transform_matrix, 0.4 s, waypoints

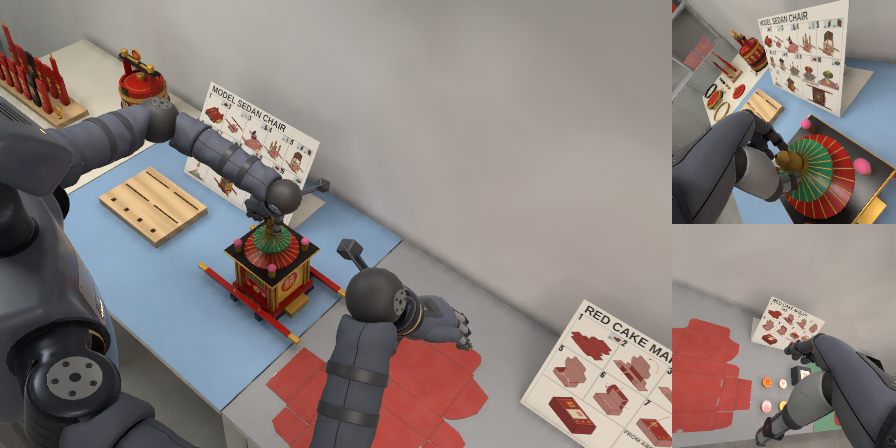R 540 -300 550, 0 0 -100, 100 0 0, 96, tips 15 -12 123, 21 106 124, 4 106 125, -13 107 122, -28 104 102. L 532 268 258, 0 1 -100, 4 -100 -1, 17, tips 15 -24 125, 15 -70 125, 6 -44 74, -10 -41 66, -22 -39 59. Camera 160 -680 1353, 34 59 -73, 89 -45 6
right matrix: 0.000 1.000 -0.001 0.540 1.000 0.000 -0.001 -0.300 -0.001 -0.001 -1.000 0.550; gripper: 0.096; thumb: 0.015 -0.012 0.123; index: 0.021 0.106 0.124; middle: 0.004 0.106 0.125; ring: -0.013 0.107 0.122; little: -0.028 0.104 0.102
left matrix: 0.999 0.041 0.004 0.532 0.041 -0.999 0.010 0.268 0.005 -0.010 -1.000 0.258; gripper: 0.017; thumb: 0.015 -0.024 0.125; index: 0.015 -0.070 0.125; middle: 0.006 -0.044 0.074; ring: -0.010 -0.041 0.066; little: -0.022 -0.039 0.059

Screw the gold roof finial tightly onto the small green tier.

right matrix: 0.001 1.000 -0.001 0.540 1.000 -0.001 0.000 -0.300 0.000 -0.001 -1.000 0.549
left matrix: 1.000 -0.026 0.004 0.532 -0.026 -1.000 0.010 0.268 0.004 -0.010 -1.000 0.258; gripper: 0.000; thumb: 0.015 -0.031 0.125; index: 0.015 -0.065 0.125; ring: -0.010 -0.040 0.066; little: -0.021 -0.039 0.060
